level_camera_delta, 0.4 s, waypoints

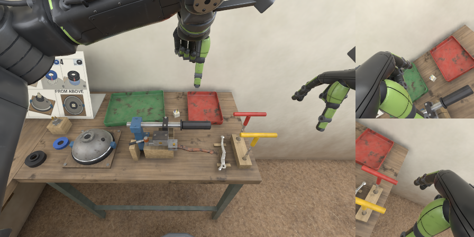R 337 292 302, -17 98 -6, 10 7 99, 96, tips 15 -12 123, 24 105 124, 6 106 125, -10 40 67, -21 39 60. L 46 225 386, 0 100 0, 0 0 -100, 72, tips 15 12 123, 15 -106 124, 6 -44 75, -10 -40 67, -21 -39 60. Base. Head 0 47. Camera 1356, 0 73 68, 100 0 0

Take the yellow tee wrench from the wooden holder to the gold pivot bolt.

R411520504506488481500t500500500i500500500m499500500r500500500l500500500 L500500500500500500499t500500500i500500500m500501500r500500500l500500500 B500500500
